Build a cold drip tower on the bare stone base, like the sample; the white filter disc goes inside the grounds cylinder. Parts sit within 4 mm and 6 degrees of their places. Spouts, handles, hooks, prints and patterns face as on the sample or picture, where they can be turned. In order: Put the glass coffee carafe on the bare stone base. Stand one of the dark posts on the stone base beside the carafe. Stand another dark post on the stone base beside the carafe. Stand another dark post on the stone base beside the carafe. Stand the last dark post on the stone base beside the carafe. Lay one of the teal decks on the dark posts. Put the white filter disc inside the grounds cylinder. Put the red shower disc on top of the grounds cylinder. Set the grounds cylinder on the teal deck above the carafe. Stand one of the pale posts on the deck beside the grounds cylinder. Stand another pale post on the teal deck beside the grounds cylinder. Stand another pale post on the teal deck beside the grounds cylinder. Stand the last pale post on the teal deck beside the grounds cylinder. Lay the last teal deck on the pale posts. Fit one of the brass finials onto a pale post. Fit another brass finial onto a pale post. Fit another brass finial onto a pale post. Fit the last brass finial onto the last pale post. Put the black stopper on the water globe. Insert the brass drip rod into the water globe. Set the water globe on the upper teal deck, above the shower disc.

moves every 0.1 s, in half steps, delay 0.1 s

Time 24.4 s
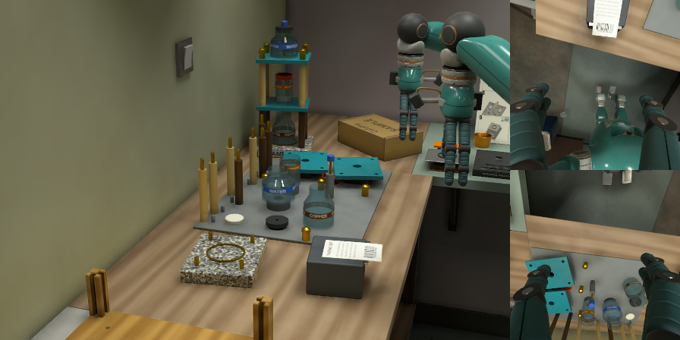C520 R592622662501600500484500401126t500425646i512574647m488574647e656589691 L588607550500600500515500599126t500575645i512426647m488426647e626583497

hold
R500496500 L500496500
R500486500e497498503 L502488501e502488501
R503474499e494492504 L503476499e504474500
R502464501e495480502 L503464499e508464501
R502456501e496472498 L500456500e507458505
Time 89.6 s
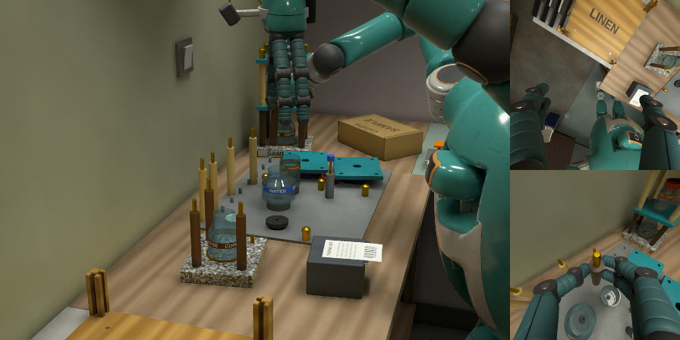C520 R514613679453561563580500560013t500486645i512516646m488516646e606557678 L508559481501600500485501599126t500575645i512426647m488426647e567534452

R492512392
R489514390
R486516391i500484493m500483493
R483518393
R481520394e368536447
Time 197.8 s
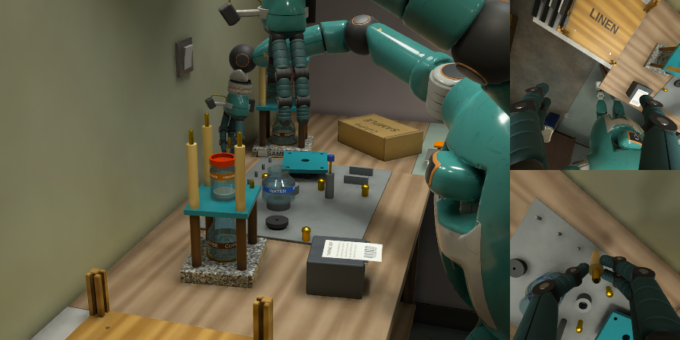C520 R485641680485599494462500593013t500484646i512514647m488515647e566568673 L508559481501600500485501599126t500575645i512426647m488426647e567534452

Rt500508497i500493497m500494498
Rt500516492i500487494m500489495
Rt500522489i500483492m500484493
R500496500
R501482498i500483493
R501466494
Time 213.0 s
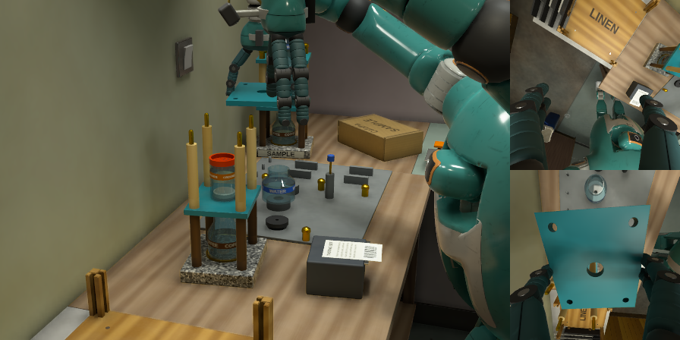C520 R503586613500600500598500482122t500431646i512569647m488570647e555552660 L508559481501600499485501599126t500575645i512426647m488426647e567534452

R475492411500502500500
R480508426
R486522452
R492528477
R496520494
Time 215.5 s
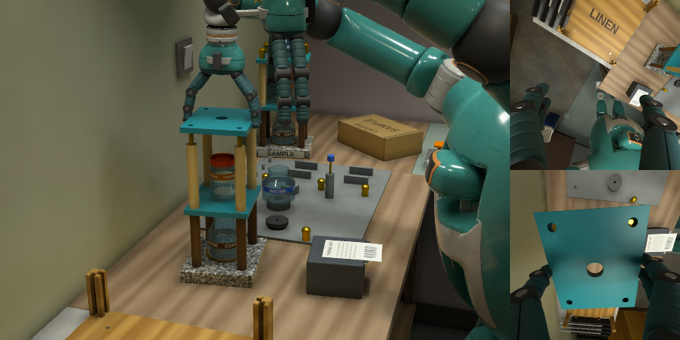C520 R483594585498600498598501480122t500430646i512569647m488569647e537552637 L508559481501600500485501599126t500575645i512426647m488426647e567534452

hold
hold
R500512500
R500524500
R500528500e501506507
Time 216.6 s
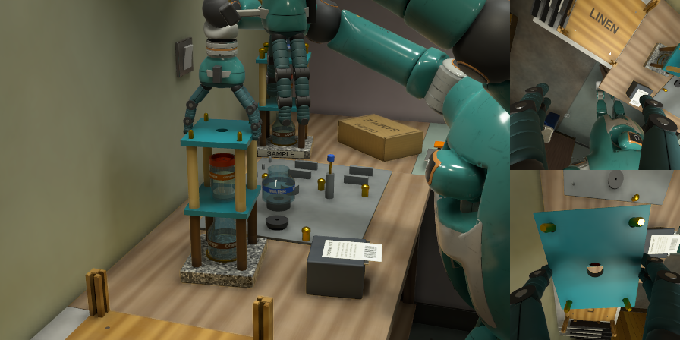C520 R483600585499600498598501480122t500430646i512569647m488569647e537554638 L508559481501600500485501599126t500575645i512426647m488426647e567534452

R500502500
R500500500t500529504i500474504m500478504
Rt500509502i500491502m500493502
Rt500499500i500501500m500501500
Rt500498500i500502500m500502500
Rt500498500i500503500m500503500
Rt500497501i500503500m500504500
Rt500495500i500504499m500504499
Rt500497500i500502500m500501500
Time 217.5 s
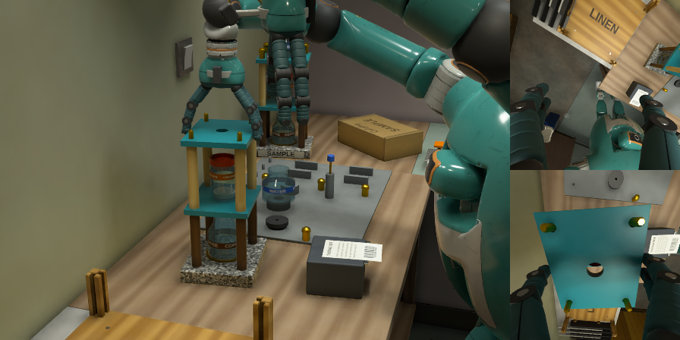C520 R483600585498600498598501480126t500426645i512573646m488574646e537554638 L508559481501600500485501599126t500575645i512426647m488426647e567534452

Ri500501500
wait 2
R500490500t500510500i500490500m500490500
R499478502t500514500i500486500m500487500
R502468505i500488500m500488500
R503464512497502501500t500506503i500497502m500497502
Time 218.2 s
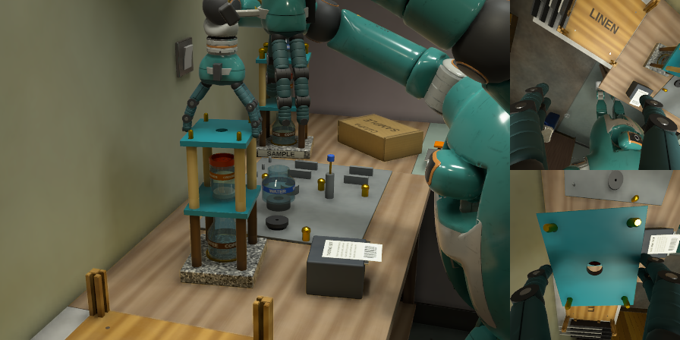C520 R483598586498600498598501480122t500429645i512569646m488569646e537553638 L508559481501600500485501599126t500575645i512426647m488426647e567534452

R509462526t500515505i500488504m500488504
R513460534498504499500t500533501i500474502m500474502
R520464539498504499500t500496498i500500499m500501499
R526474542497504501500t500493496i500501497m500502497
R530488541497504501500t500493496i500499497m500499497
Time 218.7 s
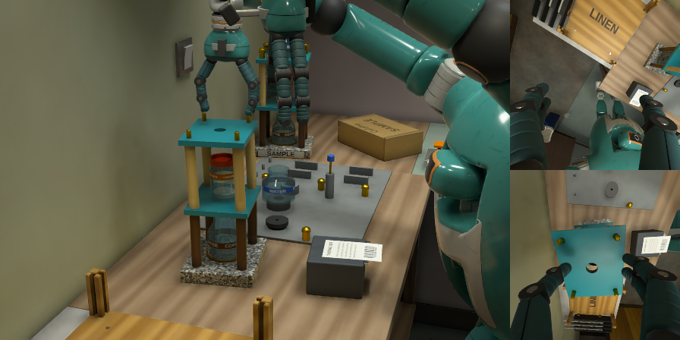C520 R485589591498600497598501478076t500455649i512548650m488548650e541550642 L508559481501600500485501599126t500575645i512426647m488426647e567534452

R532500538496504500500t500506498i500493498m500494498
R535518535496506498500t500512499i500490499m500490499
R539532535498506499500t500512500i500488500m500488500
R541544531497504501500t500508500i500487500m500488500
R541550526496504500500t500505500i500488500m500488500
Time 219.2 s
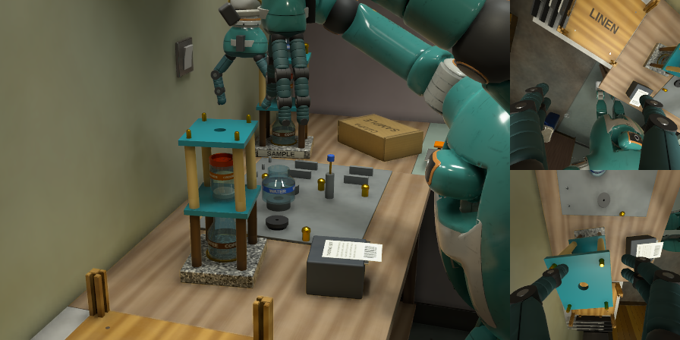C520 R495590602497600494596501473073t500454646i512544646m488545647e550552655 L508559481501600500485500599126t500575645i512426647m488426647e567534452

R539556521496504498500t500505500i500488500m500488500
R537558516498504499500t500508500i500488500m500488500
R534560513497504501500t500511500i500488500m500488500
R534562513496504500500t500512500i500495500m500490500
R534562513496504498500t500512500i500495500m500495500
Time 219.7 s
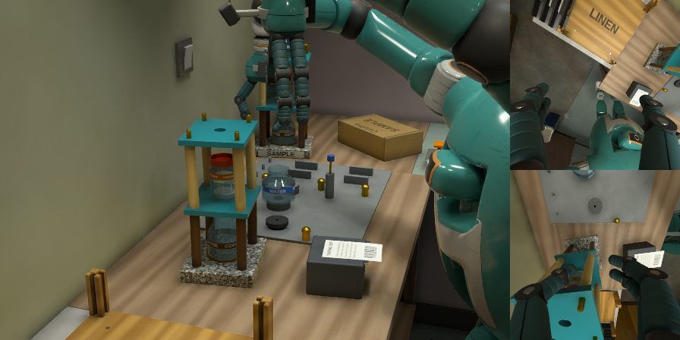C520 R506605608496600491595501470044t500465646i512526646m488527647e560557666 L508559481501600500485500599126t500575645i512426647m488426647e567534452

R532562512498504499500t500506499i500496499m500496499
R529562508497504501500t500517494i500484495m500486495
R528562506t500503500i500499500m500499500
R528564506497504501500t500511497i500494498m500493498
R528564506t500497503i500506503m500505503
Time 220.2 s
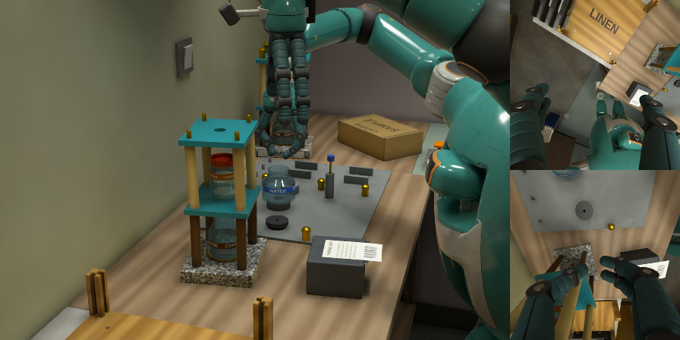C520 R514621610495599489594501466015t500482643i512514644m488514644e568561672 L508559481501600500485500599126t500575645i512426647m488426647e567534452

R528564506498504499500t500497502i500504502m500504502
R526564505498504499500
R527566503497502501500
R525566502497502501500m500501500
R523566501497504501500
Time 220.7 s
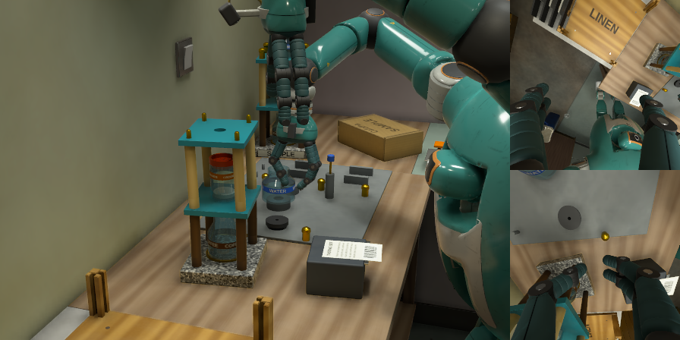C520 R522639611495599487593500463023t500479646i512519647m488519647e572565675 L508559481501600500485500599126t500575645i512426647m488426647e567534452

R521564502e501506503
R519556502498502499500e497502501
R513546499
R509534500498502499500
R506526501
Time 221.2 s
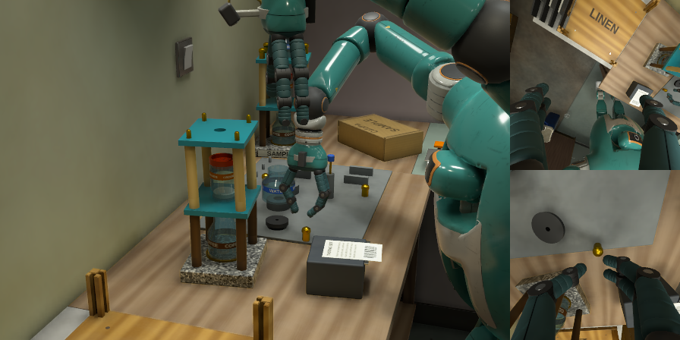C520 R527654612494599486592500461023t500479646i512519647m488520647e571567675 L508559481501600500485501599126t500575645i512426647m488426647e567534452

R502512501
hold
R500500500
hold
R500502500
R500510500
R499522502
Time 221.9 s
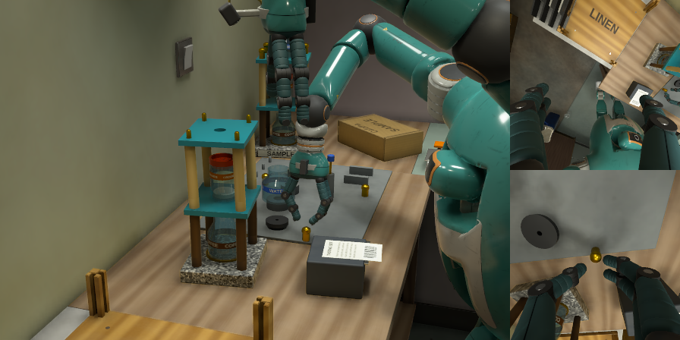C520 R528658612494599485592499461023t500479646i512519647m488520647e570568675 L508559481501600500485501599126t500575645i512426647m488426647e567534452

R499532502
R500536500
R500532500
R500522500
R500512500501500503500
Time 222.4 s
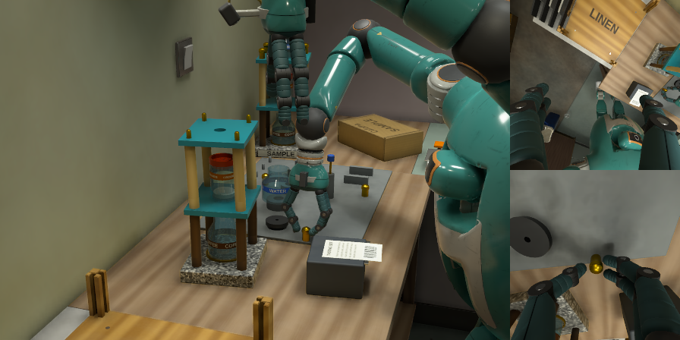C520 R528666612494599485592499461023t500479646i512519647m488520647e567571674 L508559481501600500485501599126t500575645i512426647m488426647e567534452

hold
R500500500500500500500
hold
hold
Rt500505500i500496500m500495500
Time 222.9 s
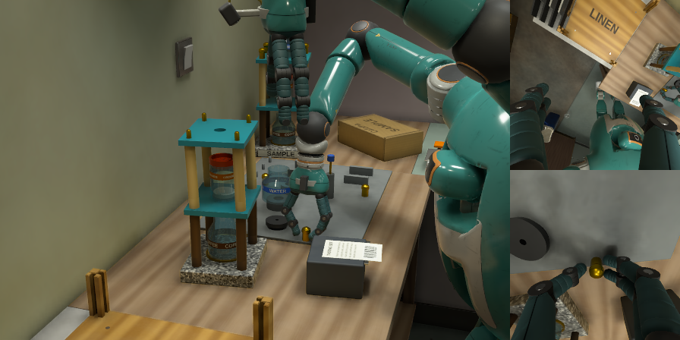C520 R528668612494599485592500461023t500479646i512519647m488520647e567571674 L508559481501600500485501599126t500575645i512426647m488426647e567534452

Ri500495500
Rt500505500i500495500m500494500
Rt500505500i500495500m500494500
Rt500505500i500495500m500494500
Rt500501500i500494500m500494500
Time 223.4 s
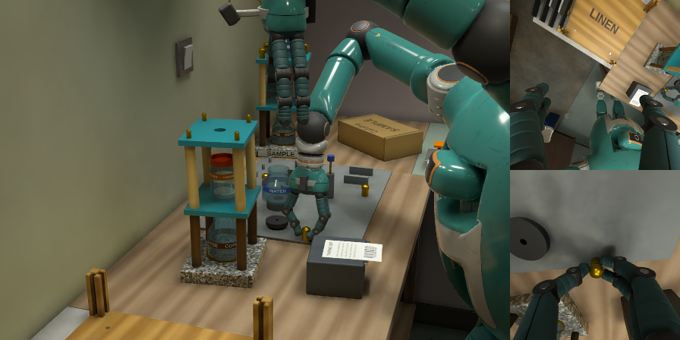C520 R528668612494599485592500461014t500484646i512515647m488515647e567571674 L508559481501600500485501599126t500575645i512426647m488426647e567534452

Rt500504499i500497499m500497499
Rt500509496i500494497m500494497
Rt500515493i500491495m500491495
Rt500515493m500490495
Rt500514494i500490496m500489496
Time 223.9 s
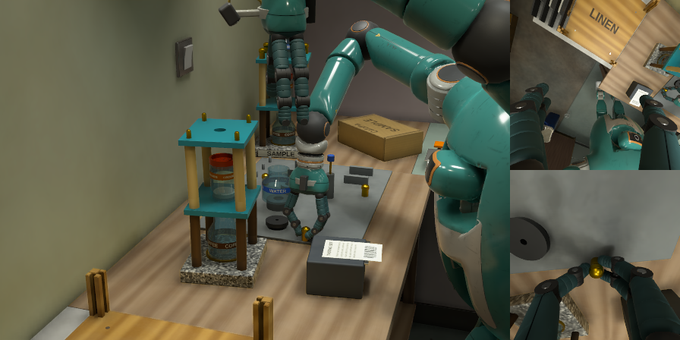C520 R528668612494599485592500461008t500487645i512512646m488511647e567571674 L508559481501600500485501599126t500575645i512426647m488426647e567534452

hold
hold
hold
hold
hold
R500476500
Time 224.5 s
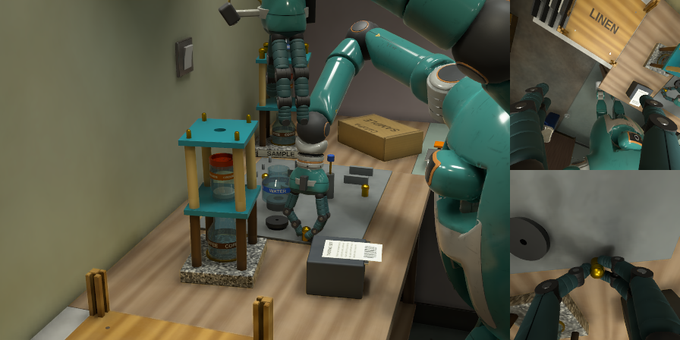C520 R528668612494599485592500461007t500488645i512512646m488511647e567571674 L508559481501600500485501599126t500575645i512426647m488426647e567534452

R500448500
R499420497500504500500
R498404490500506500500
R494394484501506498500
R492392479501506498500
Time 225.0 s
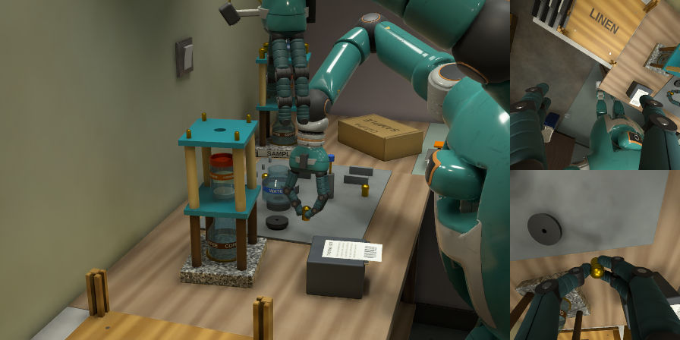C520 R527652611493599486591500458007t500488645i512512646m488511647e572566675 L508559481501600500485501599126t500575645i512426647m488426647e567534452

R488392473503508499500
R484394467503510499500
R479398458501510498500e464476473
R475402452501512498500e453474467
R468406449503512499500e446470459
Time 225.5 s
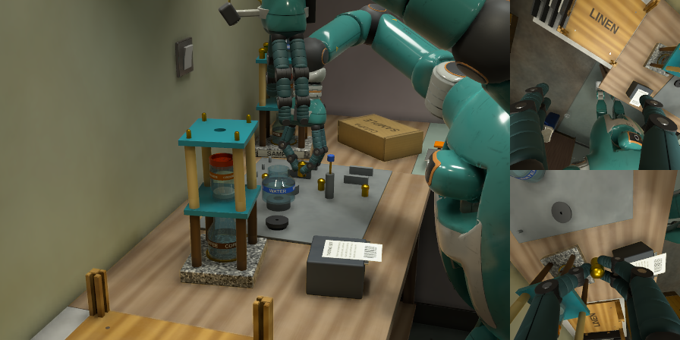C520 R524623603493599487587500451006t500488645i512512646m488511647e569561672 L508559481501600500485501599126t500575645i512426647m488426647e567534452

R463410445503514497500
R456414441501514498500
R451422442501514498500
R440424441503516499500
R434428441503516499500
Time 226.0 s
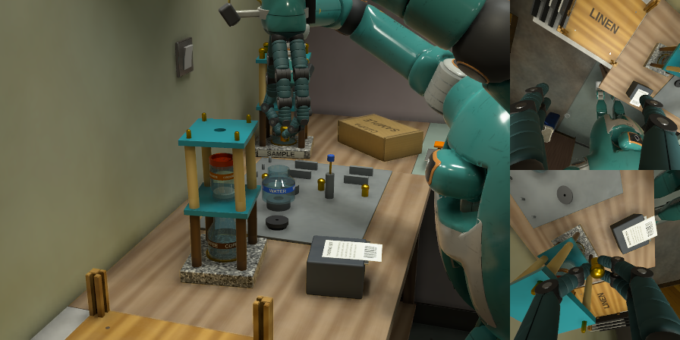C520 R513599588494599490581499441006t500488645i512512646m488511647e553553658 L508559481501600499485501599126t500575645i512426647m488426647e567534452

R426436444503518499500e450468415
R417446451503518499500e456472411
R405458457503518499500e456484407
R399466462503520499500e462490403
R402490470503520499500
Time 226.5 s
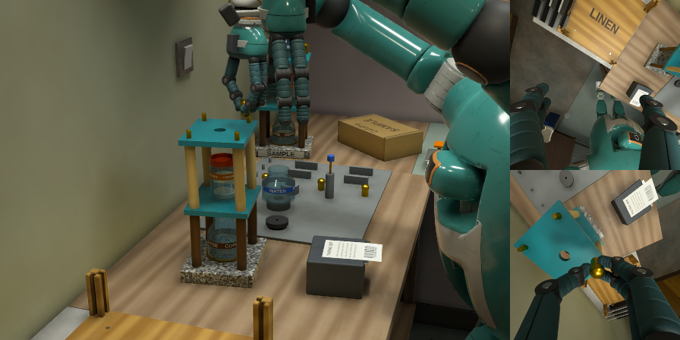C520 R494585575495600493571499430006t500488645i512512646m488511647e539546634 L508559481501600499485501599126t500575645i512426647m488426647e567534452

R411508479502516501500m500488495
R439528489502512501500
R467532496
R487520501
R495508502
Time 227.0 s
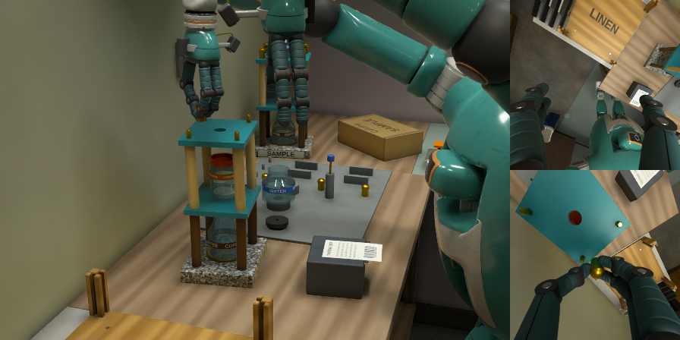C520 R473586569496600496560500420006t500488645i512512646m488511647e532548616 L508559481501600500485501599126t500575645i512426647m488426647e567534452

hold
hold
R488504512496502500500
R475506522488500502500
R474508524487500501500
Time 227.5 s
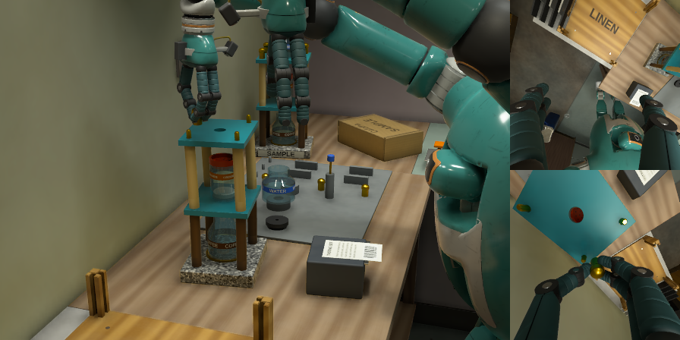C520 R471587570495600495560499420006t500488645i512512646m488511647e531549617 L508559481501600500485500599126t500575645i512426647m488426647e567534452

R482512516487500501500
R492516508
R499520502
R500520500
R500518500
